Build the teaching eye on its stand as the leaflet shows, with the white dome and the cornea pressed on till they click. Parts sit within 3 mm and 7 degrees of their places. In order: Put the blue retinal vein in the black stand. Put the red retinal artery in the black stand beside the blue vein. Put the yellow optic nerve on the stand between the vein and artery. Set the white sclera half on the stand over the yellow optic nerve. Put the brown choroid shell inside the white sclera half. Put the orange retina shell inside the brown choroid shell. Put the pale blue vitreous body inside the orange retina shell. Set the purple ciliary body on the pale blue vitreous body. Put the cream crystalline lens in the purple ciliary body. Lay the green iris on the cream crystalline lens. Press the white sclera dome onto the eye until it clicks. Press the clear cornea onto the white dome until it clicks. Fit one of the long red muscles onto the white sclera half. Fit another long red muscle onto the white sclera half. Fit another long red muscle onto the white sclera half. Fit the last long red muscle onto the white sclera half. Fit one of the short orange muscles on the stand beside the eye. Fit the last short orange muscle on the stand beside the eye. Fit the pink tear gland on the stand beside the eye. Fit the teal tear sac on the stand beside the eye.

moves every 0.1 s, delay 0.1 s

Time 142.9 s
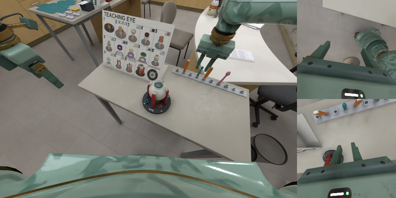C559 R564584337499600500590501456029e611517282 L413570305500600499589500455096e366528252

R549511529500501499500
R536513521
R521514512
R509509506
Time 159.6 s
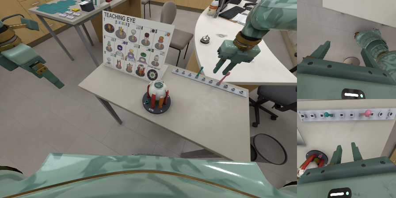C559 R585586333499600500596501473030e621519271 L413570305500600499589500455096e366528252

R547509521500512499500
R532512514500508499500
R517511507501504499500
R506506503
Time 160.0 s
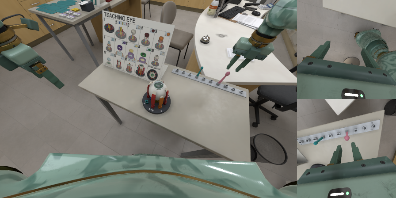C559 R603589341499600499591500458030e622523272 L413570305500600499589500455096e366528252

hold
hold
R498510501
R497520502
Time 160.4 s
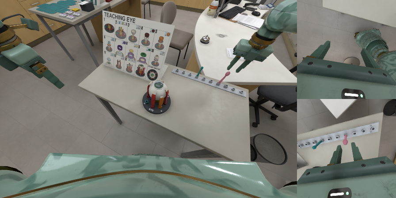C559 R606591343500600500590500456030e622524273 L413570305500600499589500455096e366528252

R498524502
R499521501
R500512500500500499500
R500504499500500499470
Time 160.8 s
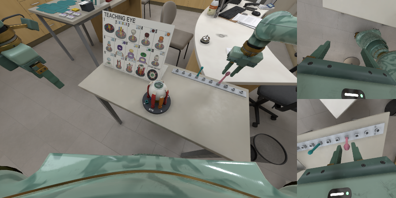C559 R605601344500600500590500456030e621528275 L413570305500600499589500455096e366528252

R500500499500500500500
hold
hold
R500498500
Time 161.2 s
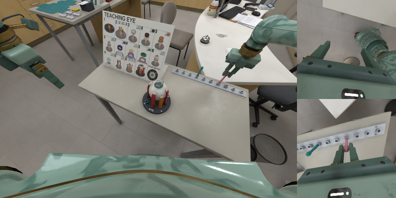C559 R605602343500600500590500456017e621528275 L413570305500600499589500455096e366528252

R500491500
R500484499
R497480498500497500500
R491480497500493500500
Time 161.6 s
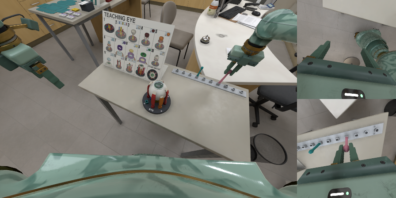C559 R605597343500600500590500457017e621527274 L413570305500600499589500455096e366528252

R478485493500481500500
R464491489500468500500e499494500
R453495487500460500500e496496504
R449498485499456500500e493498508
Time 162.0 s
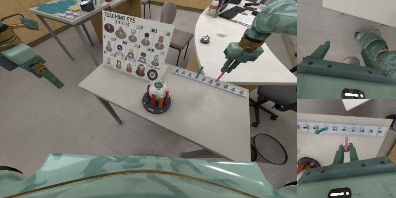C559 R593591340501600500600499491017e621523273 L413570305500600499589500455096e366528252

R447499484499455500500
R447500484500455501500
R447501484500455501500
R448500485499454500500
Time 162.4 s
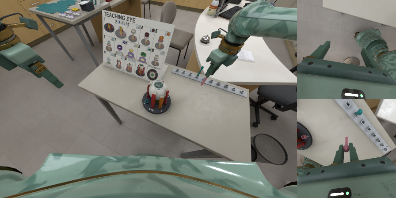C559 R570591333500600500583500556017e618523278 L413569305500600499589500455096e366528252

R447500484499454500500
R447500484500455501500
R448500484500455501500
R449500485500456500500
